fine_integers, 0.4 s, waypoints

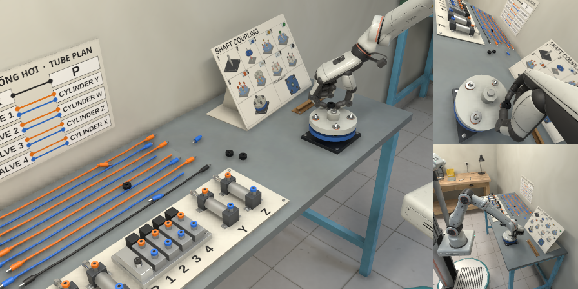R 616 52 78, 0 0 -100, 56 83 0, 13, tips 26 41 154, 25 88 156, 9 63 99, -14 59 88, -31 59 79. Base. Camera -411 1036 880, 73 -39 -56, -50 -87 -4
61565,5150,7823,-9135,-30049,-73,1289,2642,4123,15391,2499,8786,15555,886,6298,9910,-1364,5893,8790,-3075,5855,7916,0,0,0

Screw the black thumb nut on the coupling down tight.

61586,5144,7847,-9149,-30065,-57,813,872,4515,15390,4055,8404,15567,879,6297,9879,-1371,5895,8735,-3004,5863,7835,6,12,-1
